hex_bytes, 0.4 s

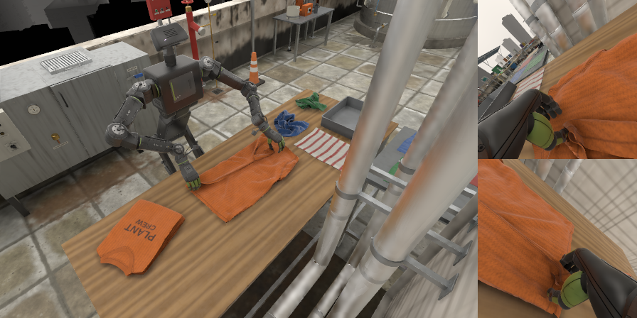R -281 1086 960, -1 100 -1, 63 0 -78, 31, tips 15 24 124, 21 70 126, 4 70 125, -13 70 122, -28 71 109. L 189 1083 1225, 13 99 -8, -87 15 46, 30, tips 15 -24 124, 21 -69 126, 4 -69 125, -12 -70 122, -27 -72 109. Base. Camera 1113, -3 68 73, 100 4 0

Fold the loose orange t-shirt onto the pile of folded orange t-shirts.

80C8616A7800800800A108017E48007FB81D8008008137FE7FF8217FE7FF82B80081D76F6C47FE80380DA088018278007FE7DC8068007D98027FF7D28018007D9800800800800
